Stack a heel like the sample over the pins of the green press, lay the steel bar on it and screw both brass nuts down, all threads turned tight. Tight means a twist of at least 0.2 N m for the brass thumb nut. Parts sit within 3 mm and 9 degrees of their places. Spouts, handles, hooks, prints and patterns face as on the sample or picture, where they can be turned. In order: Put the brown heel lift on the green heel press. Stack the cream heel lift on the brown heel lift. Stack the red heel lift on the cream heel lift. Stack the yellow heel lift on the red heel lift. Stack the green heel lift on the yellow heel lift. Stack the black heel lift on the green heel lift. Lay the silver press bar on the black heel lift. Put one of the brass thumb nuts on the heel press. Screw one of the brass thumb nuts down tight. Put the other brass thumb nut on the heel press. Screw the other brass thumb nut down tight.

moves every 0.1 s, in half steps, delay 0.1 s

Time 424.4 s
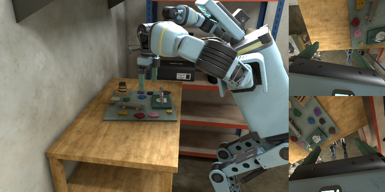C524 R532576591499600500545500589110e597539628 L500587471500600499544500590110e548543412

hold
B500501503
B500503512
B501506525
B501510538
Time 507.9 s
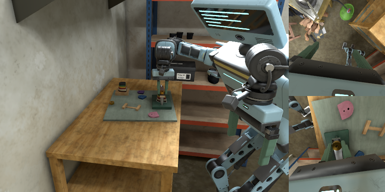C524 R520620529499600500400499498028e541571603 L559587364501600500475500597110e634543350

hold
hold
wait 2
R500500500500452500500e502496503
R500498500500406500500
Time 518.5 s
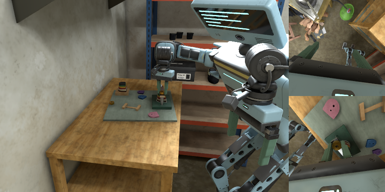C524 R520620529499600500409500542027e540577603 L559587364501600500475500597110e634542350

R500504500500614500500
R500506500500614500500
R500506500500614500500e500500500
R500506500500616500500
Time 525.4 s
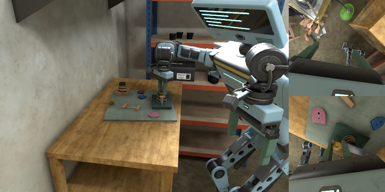C524 R520620529499600500453500588028e540576603 L559587364501600500475500597110e634542350

R500516500499618498500e502500503
R500516500499618498500
R500516500499610498500
R500516500499570498500
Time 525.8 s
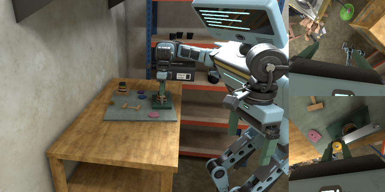C524 R520620529499600500536500593028e540575603 L559587364501600500475500597110e634542350

hold
R500516500499506498500
hold
hold
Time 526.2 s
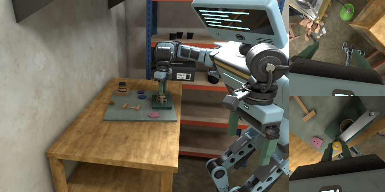C524 R520620529499600500555500584028e540576603 L559587364501600500475500597110e634542350

R500516500499534498500
R500516500499560498500
R500516500499546498500
hold
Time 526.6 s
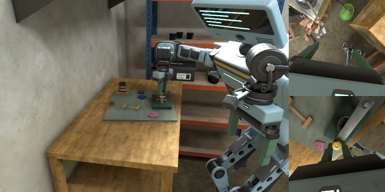C524 R520620529500600500574500567028e540576603 L559587364501600500475500597110e634542350

hold
hold
R500516500500524500500e502496503
R500516500500542500500
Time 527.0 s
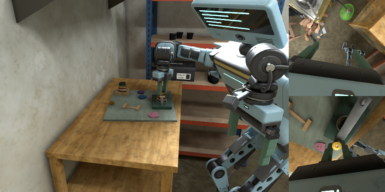C524 R520620529500600500577500564028e540576603 L559587364501600500475500597110e634542350

R501516502499534498500
hold
hold
R500508500500506500500
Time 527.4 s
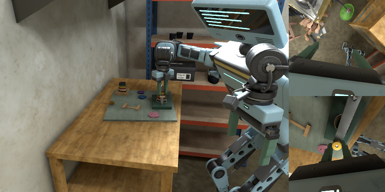C524 R520620529500600500586500550028e540575603 L559587364501600500475500597110e634542350

R500502500
R501500502
R501500502500504500517
hold
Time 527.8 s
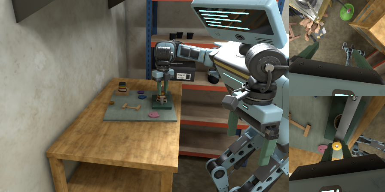C524 R520620529500600500587500550029e540575603 L559588364501600500475500597110e634542350

hold
hold
hold
hold
R500488500
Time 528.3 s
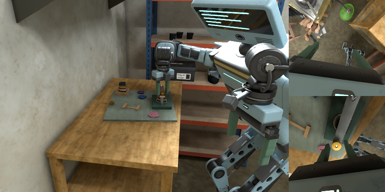C524 R520620530500600500587500549045e541575603 L559587364501600500475500597110e634542350

R497476500
R486472501
R472476503500498500500
R446484508500496500500
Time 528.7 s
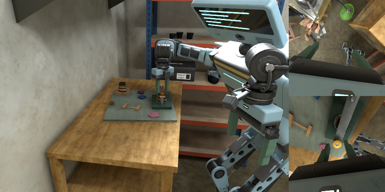C524 R519617530500600500587500549045e540573603 L559587364501600500475500597110e634542350

R417492512500494500500
R396498515500492500500
R386500515500492500500e475494466
R384500514501490502500
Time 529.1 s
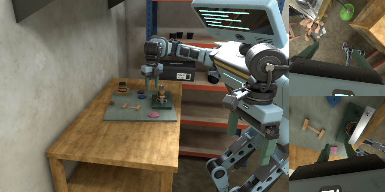C524 R506614532500600500586500551045e537574599 L559587364501600500475501597110e634542350

R382500515501490502500
R382502515501490502500
R382504515500492503500
R388512514500492503500
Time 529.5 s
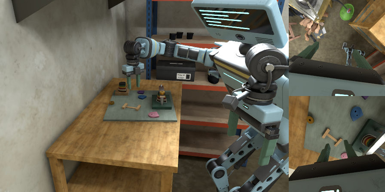C524 R478614536501600500581499558045e531573589 L559587364501600500475501597110e634542350

R395522513501492502500
R408544511501492502500
R423566510501494502500
R449572508
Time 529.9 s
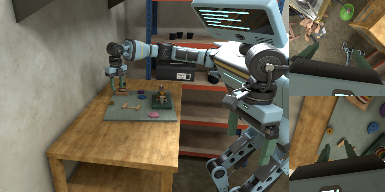C524 R456619539501600500578500563045e524574573 L559587364501600500475501597110e634542350

R474562505500498503500
R490544503
R497526500
R499512498
